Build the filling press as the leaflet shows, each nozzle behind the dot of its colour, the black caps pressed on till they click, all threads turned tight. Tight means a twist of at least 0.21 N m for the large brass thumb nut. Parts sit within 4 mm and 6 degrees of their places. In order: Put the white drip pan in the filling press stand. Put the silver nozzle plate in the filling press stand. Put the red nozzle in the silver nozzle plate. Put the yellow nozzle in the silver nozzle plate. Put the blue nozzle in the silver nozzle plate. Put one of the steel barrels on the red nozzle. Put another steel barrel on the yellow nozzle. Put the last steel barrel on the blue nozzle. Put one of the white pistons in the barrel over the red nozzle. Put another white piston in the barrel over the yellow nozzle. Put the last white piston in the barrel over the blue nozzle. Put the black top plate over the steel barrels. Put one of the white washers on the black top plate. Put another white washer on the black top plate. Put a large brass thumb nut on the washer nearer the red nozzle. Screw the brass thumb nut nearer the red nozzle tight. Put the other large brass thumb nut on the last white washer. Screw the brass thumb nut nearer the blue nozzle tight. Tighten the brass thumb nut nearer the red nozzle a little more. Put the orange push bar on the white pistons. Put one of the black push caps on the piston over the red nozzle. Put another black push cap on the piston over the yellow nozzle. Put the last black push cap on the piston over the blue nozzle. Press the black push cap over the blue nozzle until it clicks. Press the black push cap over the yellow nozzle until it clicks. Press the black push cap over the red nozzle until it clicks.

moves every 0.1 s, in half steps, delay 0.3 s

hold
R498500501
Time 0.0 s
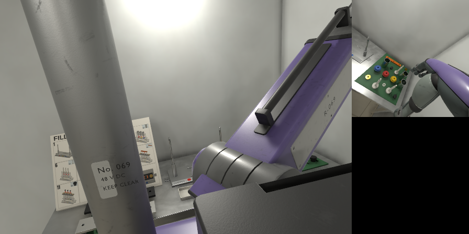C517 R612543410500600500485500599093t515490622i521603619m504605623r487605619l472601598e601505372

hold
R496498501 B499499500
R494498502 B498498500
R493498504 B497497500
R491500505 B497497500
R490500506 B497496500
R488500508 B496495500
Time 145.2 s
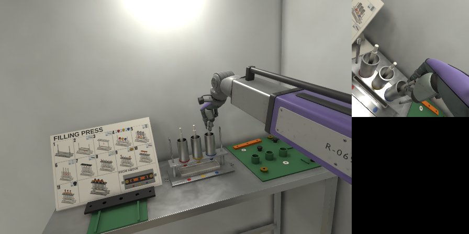C517 R525580444500600500468500595000t516541621i516562622m507532570r492529564l483531557e545534395

Rt500499500r499500500
Rr500500499
Rt500499500i500499500r500500499
Rt500499499i500501500
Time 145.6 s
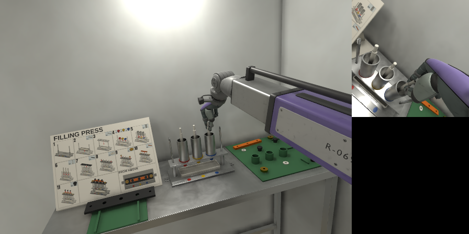C517 R525580444500600500468500595000t516540622i516563622m507532570r493529564l483531557e545534395

R502496499t500495499i500505500m500500501r500500501
R502492499t499486500i499510500m500500503r499501505l500500502
R502482499t499488501i499507501m499502510r499501506l500500509
R502472499m499501507l500500506
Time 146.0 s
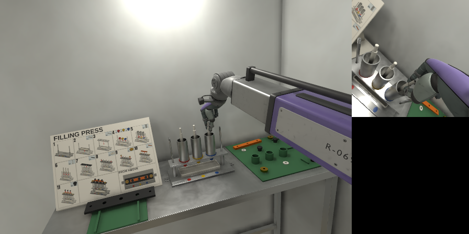C517 R525580443500600500468500595000t516538621i516564623m507532569r493529565l483531557e546534395

R503456497i499499500m499503511r499502508l499501509
R504446499i499497500r500502506
R503450500i500497500m500502507r500501504l500501505
R502462499i500498500m500501504r500501502
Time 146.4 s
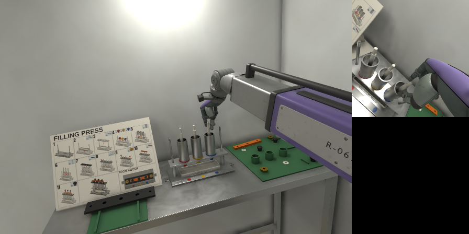C517 R525575443500600500468500595012t515526622i515572623m506534578r492530572l482531564e545530395

R502480499m500501503l500501502
Rl500501502
Rl500501502
hold
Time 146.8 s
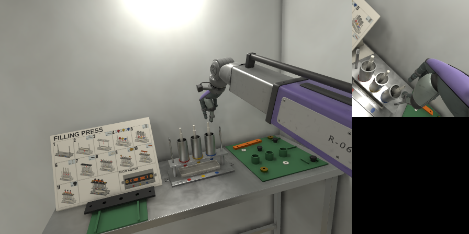C517 R525568444500600500468500595012t515526622i515569623m506536585r492531577l482531568e545525395

hold
Rt500499500i500502500m500500501
Rt500492501i501510500m499506511
Rt500479502i503523499m498521528
Rt500470501i505528497m498550535
Rt500472499i505525496m500560526
Ri506514497m502547511
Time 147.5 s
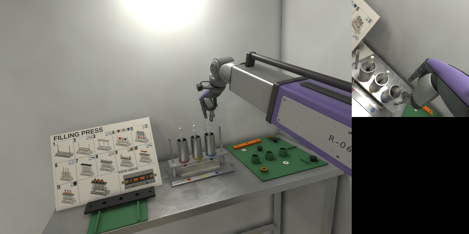C517 R525568444500600500468500595015t515524622i515572623m506537589r491532578l482532570e545524395

Rm502527500
Ri503502499
hold
R495494494t501503500i500497501m500497500
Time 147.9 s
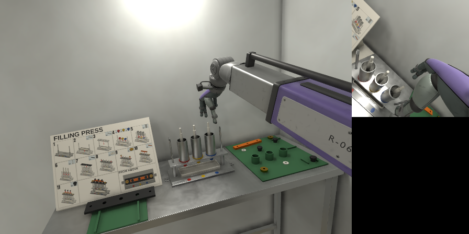C517 R525568444500600500468500595090t514493623i521601620m505595625r491532578l482532570e545524395

R481486490t501507500i500493502m500493500
R456490480500502500500t500510500i500490503m500490500
R427502468500504500500t500511500i500490503m500489500
R406514460500504500500t500503500i500499500m500498500r500499499
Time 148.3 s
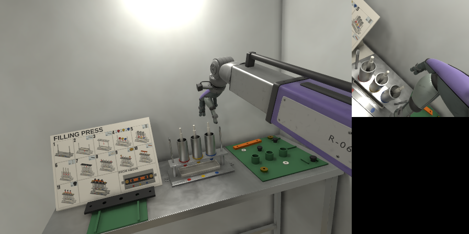C517 R524567443500600500468500595093t515492622i524602620m506603623r491532578l482532570e544523395

R395520456500504500500i500501500m501500500r500499500
R392524456500504500500t500501500i500499500m500499500
R392526456t500503500
R394524454501504502500t500511500i500494501m500494500r500499497l501499498
